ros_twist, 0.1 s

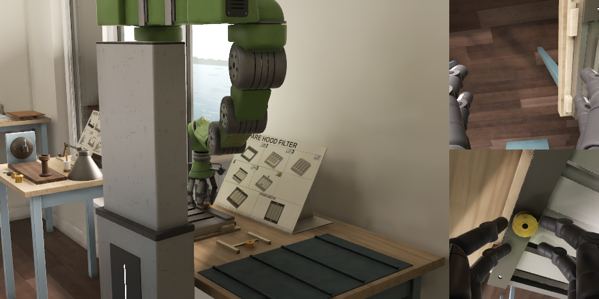R 323 313 58, 0 0 -100, -95 -31 0, 36, tips 18 -26 147, 18 26 147, -18 25 146, -18 -25 146. L 270 553 148, 0 0 -100, -23 -97 0, 126, tips 18 74 147, 18 -74 147, -18 -74 147, -18 74 147. Base. Camera -861 -1152 626, 65 74 -20, 75 -66 0

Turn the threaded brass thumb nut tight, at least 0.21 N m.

right_twist: {linear: {x: -0.030, y: -0.030, z: 0.000}, angular: {x: 0.02, y: 0.00, z: 2.24}}
right_gripper: {position: 0.036}
right_thumb: {thumb_x: 0.000, thumb_y: 0.000, thumb_z: 0.000}
right_index: {index_x: 0.000, index_y: 0.000, index_z: 0.000}
right_middle: {middle_x: 0.000, middle_y: 0.000, middle_z: 0.000}
right_ring: {ring_x: 0.000, ring_y: 0.000, ring_z: 0.000}
left_twist: {linear: {x: 0.000, y: 0.000, z: 0.000}, angular: {x: 0.00, y: 0.00, z: 0.00}}
left_gripper: {position: 0.126}
left_thumb: {thumb_x: 0.000, thumb_y: 0.000, thumb_z: 0.000}
left_index: {index_x: 0.000, index_y: 0.000, index_z: 0.000}
left_middle: {middle_x: 0.000, middle_y: 0.000, middle_z: 0.000}
left_ring: {ring_x: 0.000, ring_y: 0.000, ring_z: 0.000}
cmd_vel: {linear: {x: 0.000, y: 0.000}, angular: {z: 0.00}}
